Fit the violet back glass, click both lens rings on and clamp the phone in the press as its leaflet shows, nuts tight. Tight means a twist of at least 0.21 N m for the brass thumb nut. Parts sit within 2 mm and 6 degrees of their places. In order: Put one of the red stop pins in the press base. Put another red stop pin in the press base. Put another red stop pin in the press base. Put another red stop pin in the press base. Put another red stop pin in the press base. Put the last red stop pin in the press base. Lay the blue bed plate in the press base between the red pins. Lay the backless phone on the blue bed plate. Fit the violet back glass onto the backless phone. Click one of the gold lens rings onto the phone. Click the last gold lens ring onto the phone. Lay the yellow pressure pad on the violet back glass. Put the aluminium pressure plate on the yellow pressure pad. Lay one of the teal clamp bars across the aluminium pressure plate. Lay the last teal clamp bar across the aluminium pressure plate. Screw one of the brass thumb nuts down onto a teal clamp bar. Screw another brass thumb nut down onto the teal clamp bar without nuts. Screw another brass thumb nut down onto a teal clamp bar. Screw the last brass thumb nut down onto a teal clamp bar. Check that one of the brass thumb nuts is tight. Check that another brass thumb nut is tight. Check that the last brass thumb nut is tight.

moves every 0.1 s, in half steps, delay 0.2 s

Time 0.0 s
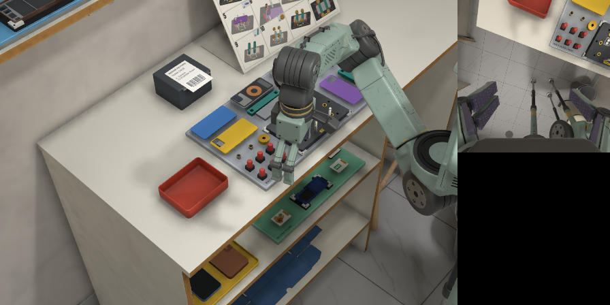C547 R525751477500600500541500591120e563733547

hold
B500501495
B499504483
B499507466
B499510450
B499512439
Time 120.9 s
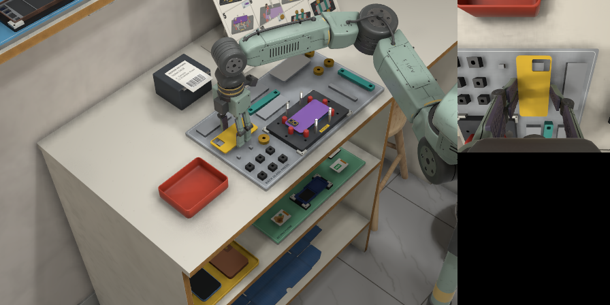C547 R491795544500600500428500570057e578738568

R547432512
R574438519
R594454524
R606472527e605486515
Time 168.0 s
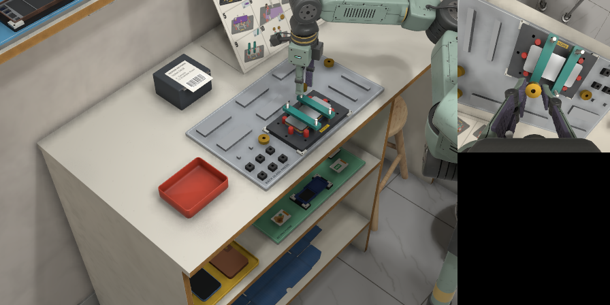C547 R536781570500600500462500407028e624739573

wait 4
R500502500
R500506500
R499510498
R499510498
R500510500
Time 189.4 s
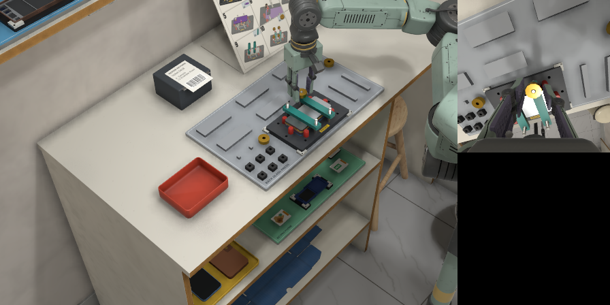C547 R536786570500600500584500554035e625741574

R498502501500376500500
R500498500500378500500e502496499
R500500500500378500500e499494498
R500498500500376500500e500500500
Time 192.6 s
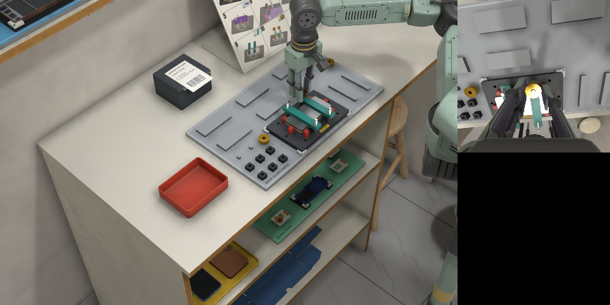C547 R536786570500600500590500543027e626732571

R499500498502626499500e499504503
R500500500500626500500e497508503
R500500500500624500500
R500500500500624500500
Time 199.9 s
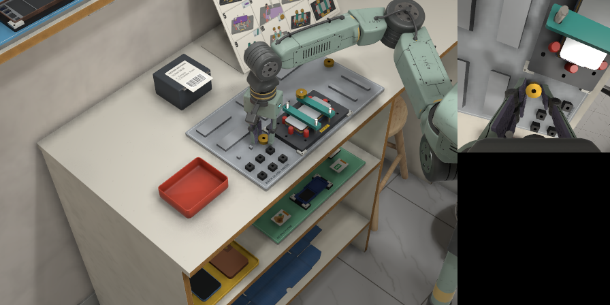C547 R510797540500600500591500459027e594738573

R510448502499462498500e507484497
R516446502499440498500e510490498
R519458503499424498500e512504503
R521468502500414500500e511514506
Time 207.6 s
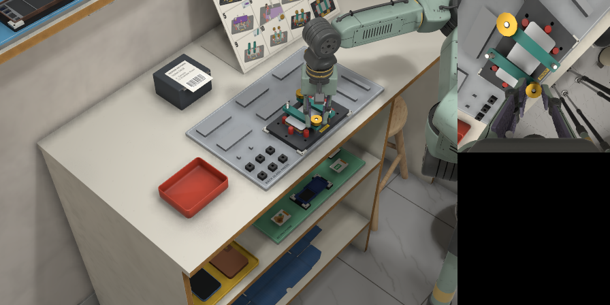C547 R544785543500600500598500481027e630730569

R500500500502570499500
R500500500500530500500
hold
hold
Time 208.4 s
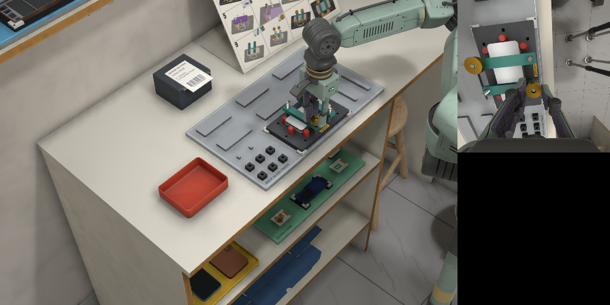C547 R544785543500600500577500437031e630731570

R500502500499378498500e483544516
R500500500499378498500e492514506
R498500501500374500500e498500501
R500500500500374500500e500500500
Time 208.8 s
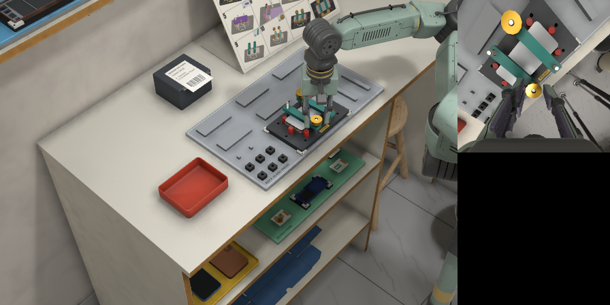C547 R544785543500600500598500520035e627740573

R500500500500374500500e499496498
R500500500500378500500e498502501
R500500500500376500500e502496499
R500500500500378500500e499508503
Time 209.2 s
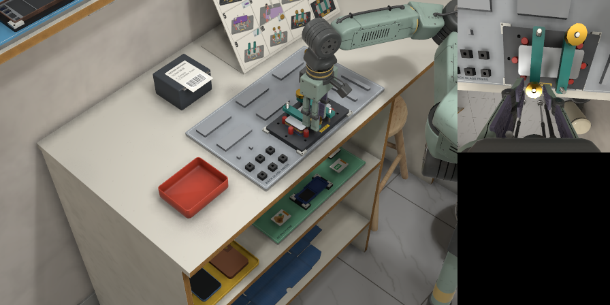C547 R543785543500600500545500589035e627740573

R498500501500376500500e498502501
R498500501500374500500e498502501
R500500500500376500500e500500500
R500500500500376500500e502498499
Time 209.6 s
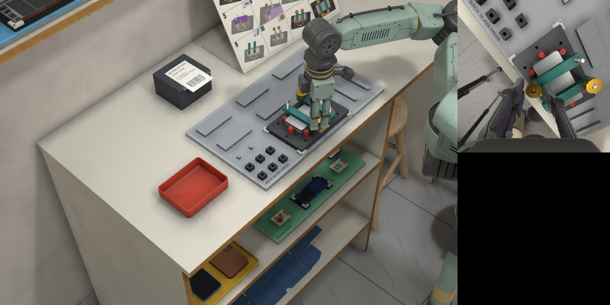C547 R543785543500600500469500595035e627741573

R500500500500378500500e500500500
R500500500500376500500e501494497
R499500498500378500500e498502501
R500500500500376500500e502496499
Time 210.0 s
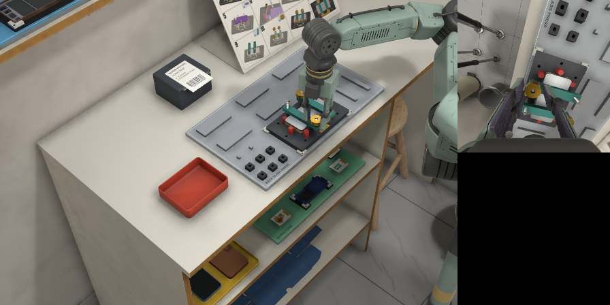C547 R543785543500600500403500524035e627740573

R500500500500374500500e502498499
R502500499500376500500e500502500
R501500497500376500500e499508503
R500500500500390500487e500498500
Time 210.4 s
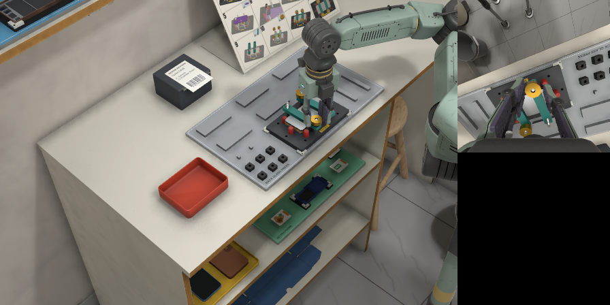C547 R543785543500600500414500449035e627740573

R500500500500476500500e506478493
R500500500500566500500e512456484
R500500500500614500500e514444478
R500500500500624500500e509462485
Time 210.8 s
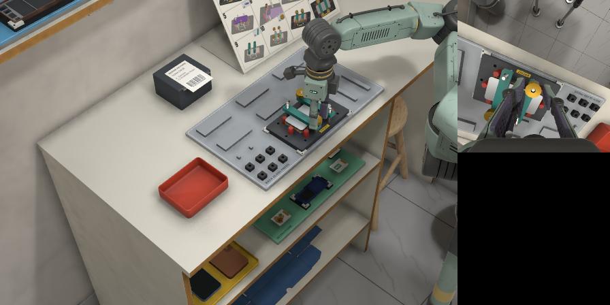C547 R543785543500600500460500408031e627739573

R500500500500626500500e507476490
R500500500500626500493e501496497
R500500500500624500504e501494497
R500500500500622500500e500500500
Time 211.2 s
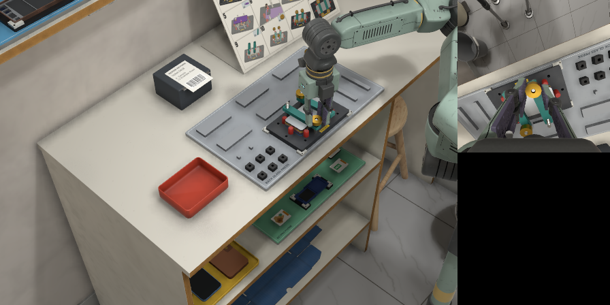C547 R543785543500600500402500482028e630731569

R500500500500626500500e497506503
R500500500500624500500e502498499
R500500500500624500500e500500500
R500500500502624499500e497508503
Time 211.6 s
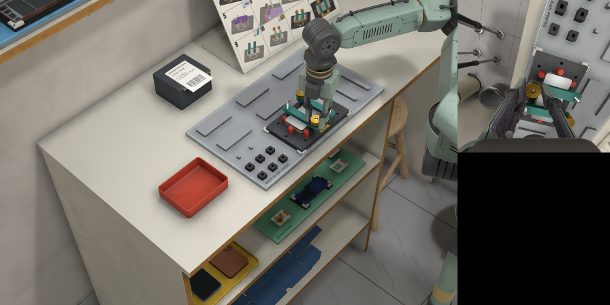C547 R543785543500600500424500565027e630731569

R500500500500622500500e497500499
R500500500500624500500e500500500
R500500500501622502500e500492496
R500500500500624500500e502498499
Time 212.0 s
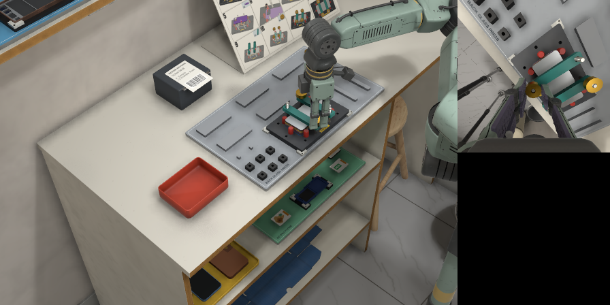C547 R544785543500600500503500600027e630731569

R499500498502626499500e497506503
R499500498502626499500e498500501
R499500498500624500500e500500500
R499500498500624500500e501494497
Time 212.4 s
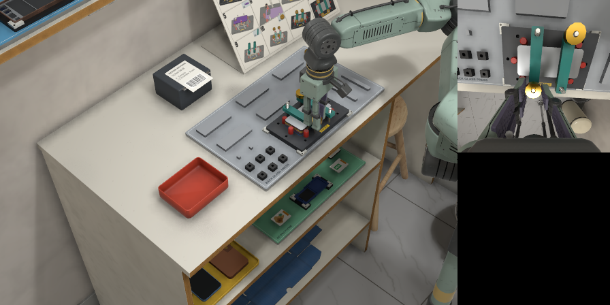C547 R544785543500600500580500560027e630731569

R498500501502624499500e500496500
R497500499502624499500e498498501
R498500501502624499500e501492497
R498500501500616500500
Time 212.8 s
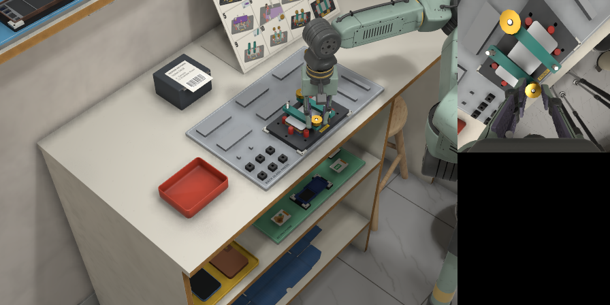C547 R544785543500600500597500475027e630730569

R498500501501574502500
R498500501501532502500
R498500501500506500500
hold
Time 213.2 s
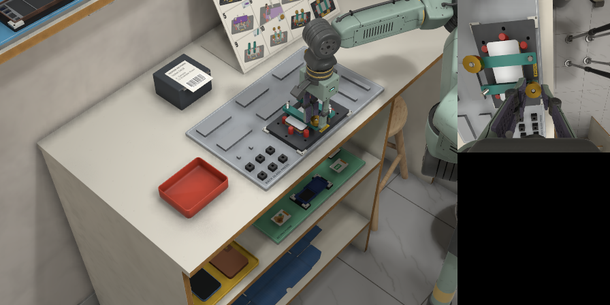C547 R544785543500600500561500421027e631726567

R498500501500490500510
R498500501500448500508
R500500500500404500500e492544521
R500500500500380500500
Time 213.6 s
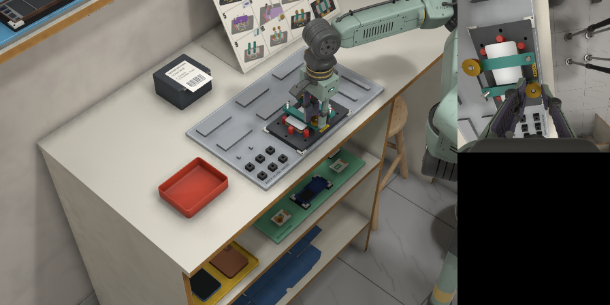C547 R543785543500600500565499424030e630728568

R501500502500378500500
R500500500500378500500e486550517
R500502500500374500500e494518505
R500500500500376500500e497498499
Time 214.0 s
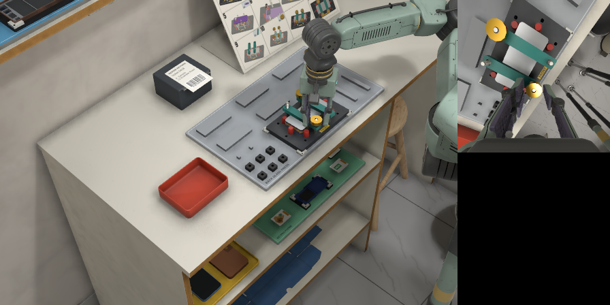C547 R544785543500600500600500498036e627740573

R501500502500374500500e502498499
R500500500500376500500e501494497
R500500500500376500500e498502501
R500500500500376500500e499496498
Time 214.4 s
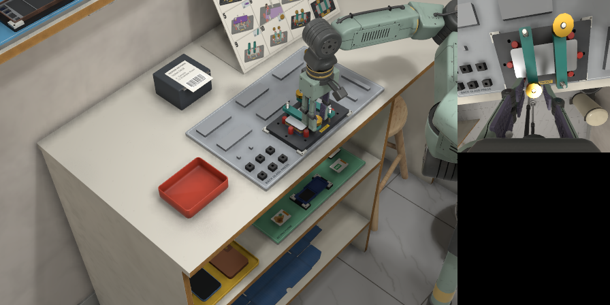C547 R544785543500600500564500577036e628740573

R498500501500376500500e495508502
R500500500502376499500e498500501
R500500500500376500500e498502501
R500500500500376500500e499496498
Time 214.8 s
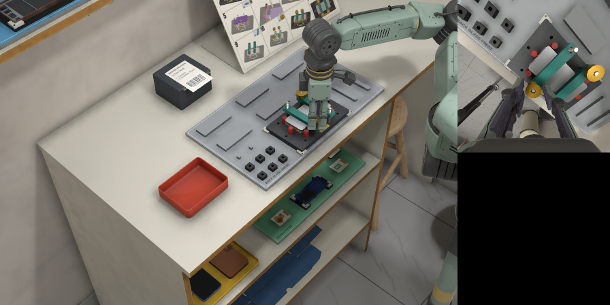C547 R543785543500600500480500598036e627741573

R500500500500376500500e501496497
R500500500500374500500e497500499
R500500500500378500500e499496498
R499500498500376500500e499506503
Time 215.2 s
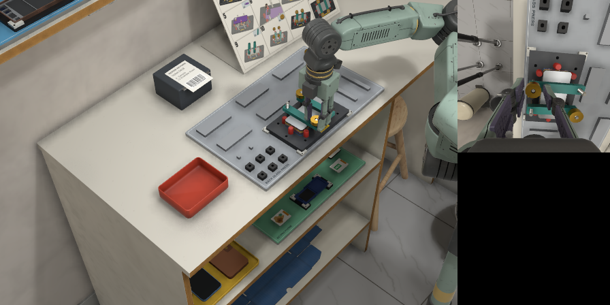C547 R543785543500600500411500546036e627740573

R500500500500378500500e500500500
R500500500500376500500e496506502
R500500500500376500500e500500500
R499500498500378500500e502496499
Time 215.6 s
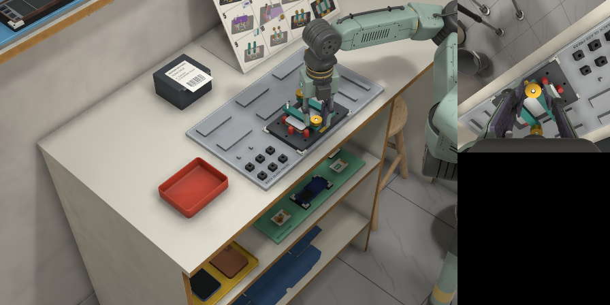C547 R543785543500600500409500458036e627741573

R500500500500392500486e503490497
R500500500500474500500
R500500500500566500500e511458484
R500500500500614500500e516440477
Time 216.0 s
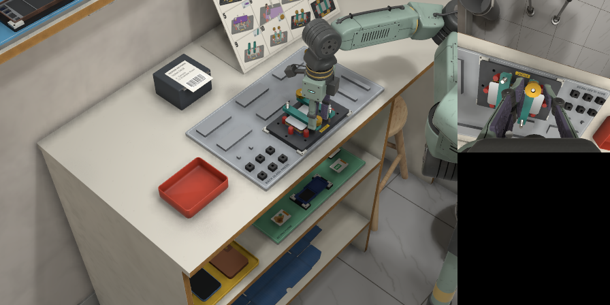C547 R543785543500600500465500406034e628739573

R501500497500626500500e511460484
R499500498500624500500
R499500498500624500500e499496498
R499500498500626500500e497506503
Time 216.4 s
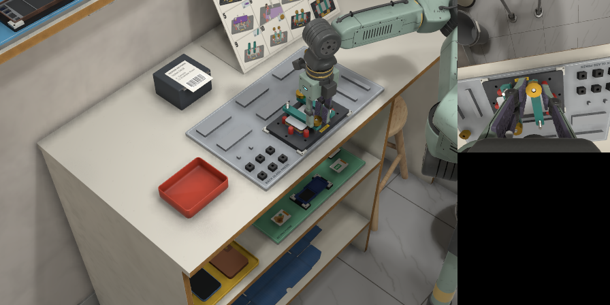C547 R543785543500600500409500459027e630730569

R499500498500624500500e499504503
R499500498500626500500e498500501
R497500499500624500500e501494497
R497500499501622502500e500500500
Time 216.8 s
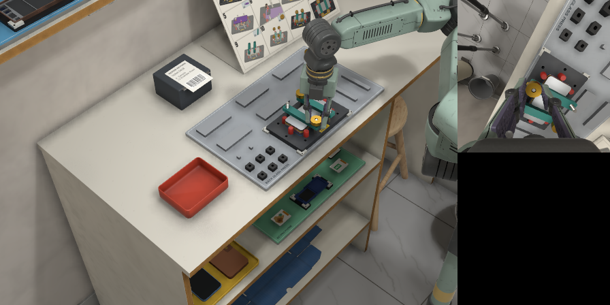C547 R544785543500600500407500536027e630731569

R497500499501624502500e497508503
R497500499501628502500e498500501
R496500500501626502500e498502501
R496500502503624501500e499494498
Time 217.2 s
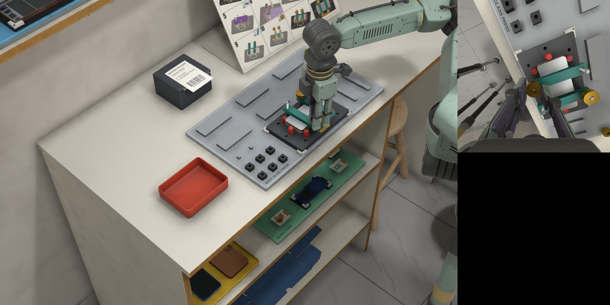C547 R544786543500600500480500598027e630731569

R496500502503626501500e497498499
R496500502503626501500e497506503
R498500501503624501500e499498498
R499500503502626499500e500498500
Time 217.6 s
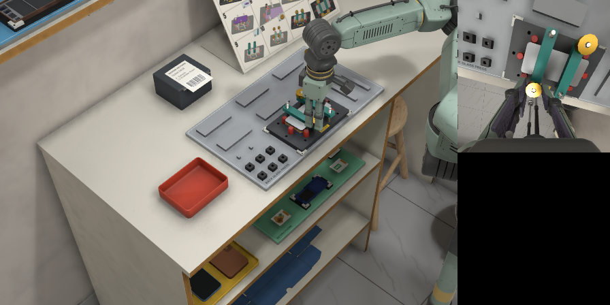C547 R544786543500600499564500577027e630731570

R499500503502624499500e499494498
R499500503502626499500e497496499
R499500503502622499500e497498499
R501500502502624499500e500490496
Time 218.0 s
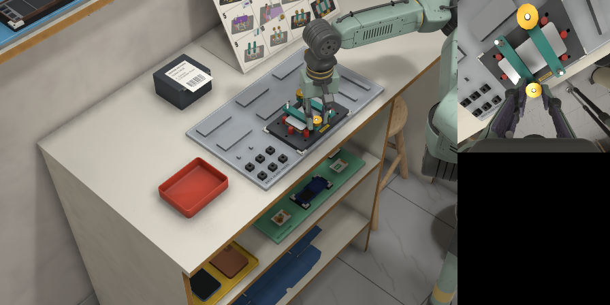C547 R544786543500600499600500498027e630730569

R501500502502616499500
R501500502502574499500
R501500502501530497500
hold
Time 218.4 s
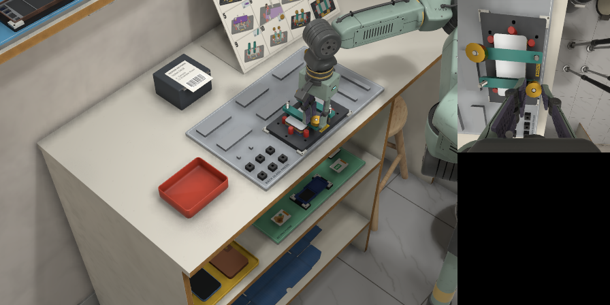C547 R543786543499600499565500424027e631727568

hold
R503500501500450500510
R503500501500400500508
R501500502502376499500e487558525
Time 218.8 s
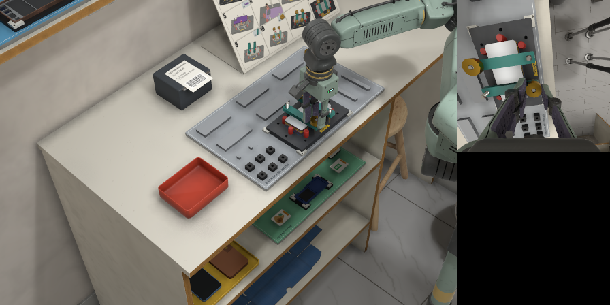C547 R543786543500600500563500422027e630728568

R501500502502374499500
R501500502500376500500e486550517
R501502502499374498500e492522508
R498500501500374500500e500498500
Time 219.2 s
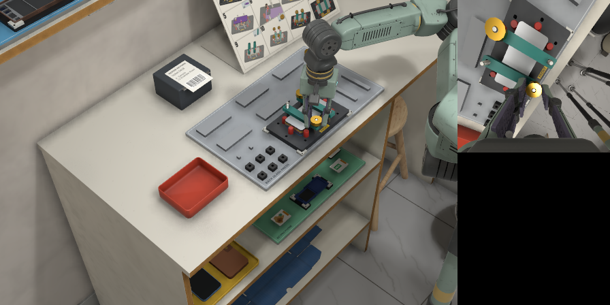C547 R544786543500600500600500497032e628740573

R500500500502376499500e497496499
R500500500500374500500e496506502
R498500501500376500500e496506502
R498500501500376500500e499494498
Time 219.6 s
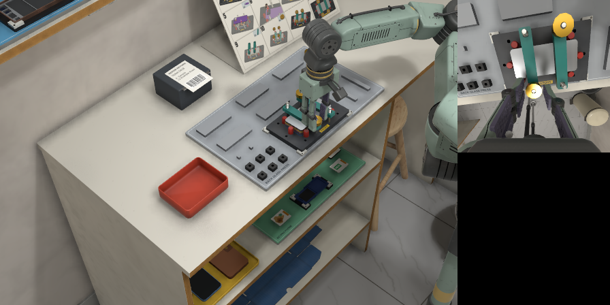C547 R544786543500600500564500577035e627741573

R500500500500376500500e500500500
R500500500500376500500e502498499
R500500500500378500500e497500499
R500500500500378500500e499496498
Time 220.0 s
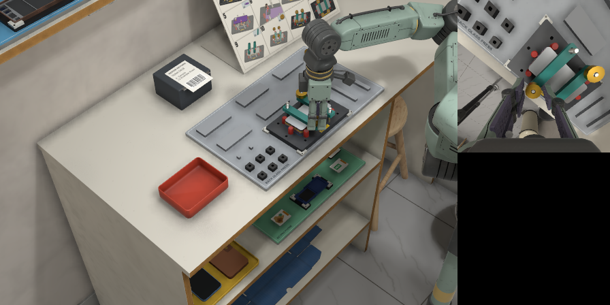C547 R543786543500600500479500598035e627741573

R499500498500376500500e496504502
R500500500500376500500e498502501
R500500500500376500500e499496498
R500500500500376500500e498504501
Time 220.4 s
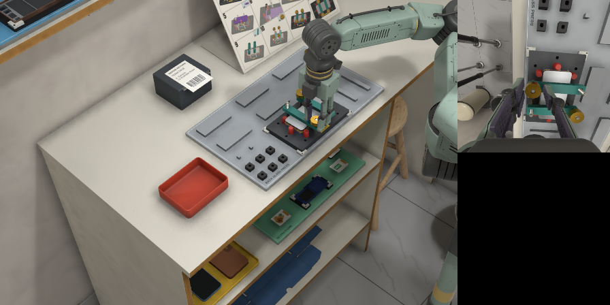C547 R543786543500600500417500555035e627741573

R500500500500376500500e499496498
R500500500500378500500e500500500
R502500499500378500500e501494497
R499500498500376500500e497510503
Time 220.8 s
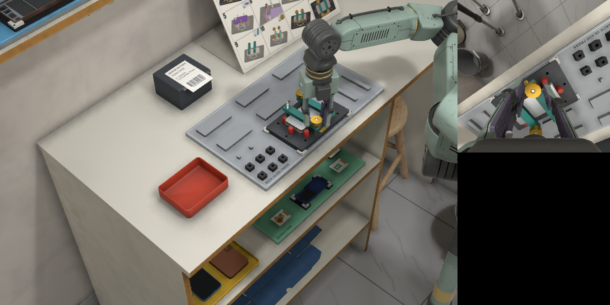C547 R543786543500600500409500459035e627741573

R500500500500394500487e501494497
R500500500500476500500e509470490
R503500501500564500500e513448481
R500500500500614500500
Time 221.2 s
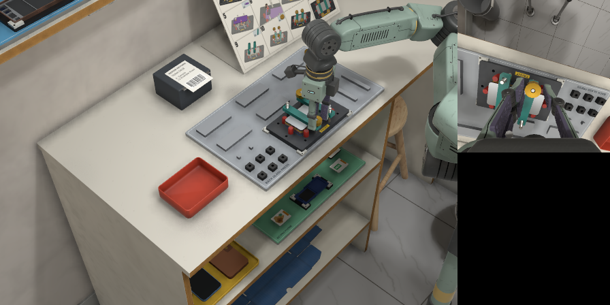C547 R543786543500600500464500407033e628738572

R499500498500624500500e509462485
R498500501500626500500e505480491
R498500501500626500493e500498500
R500500500500624500504e500500500
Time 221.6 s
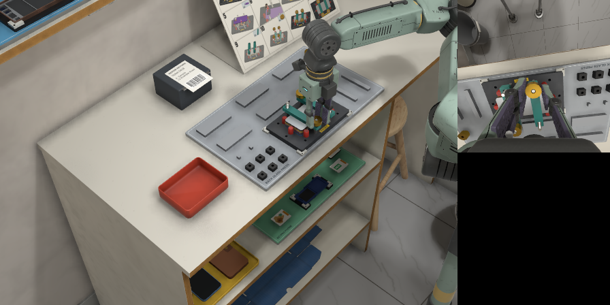C547 R543786543500600500409500459028e630731569

R500500500502626499500e499494498
R500500500502626499500e500500500
R500500500501626502500e503504501
R500500500501624502500e501504502
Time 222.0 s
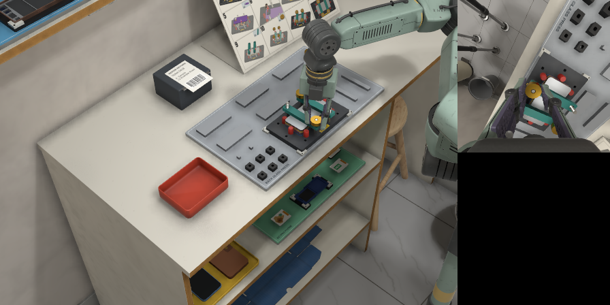C547 R543786543500600500411500546028e629730569

R500500500501624502500e501504502
R500500500500624500500e501494497
R500500500500626500500e499498498
R500500500502622499500e499504503
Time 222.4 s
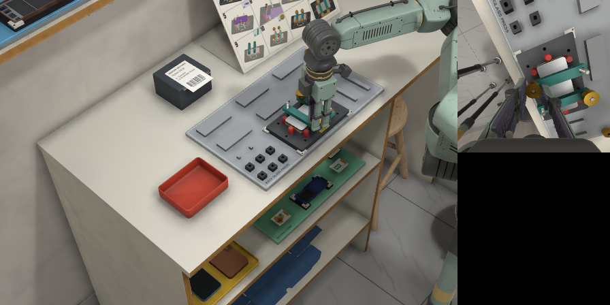C547 R544786543500600500481500598027e630731569

R500500500502622499500e498502501
R500500500502626499500e496502502
R500500500502624499500e501492497
R500500500502624499500e497496499
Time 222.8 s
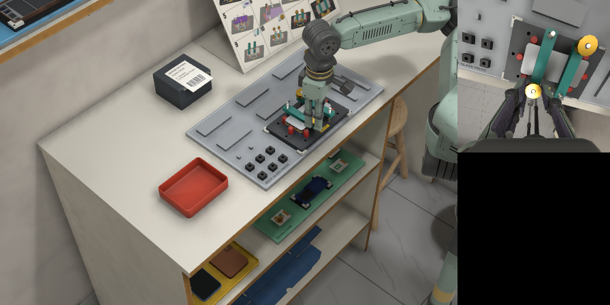C547 R544786543500600500565500576027e630731570

R499500498502626499500e496502502
R497500499502622499500e498498501
R497500499500622500500e498500501
R498500501500624500500e502486495
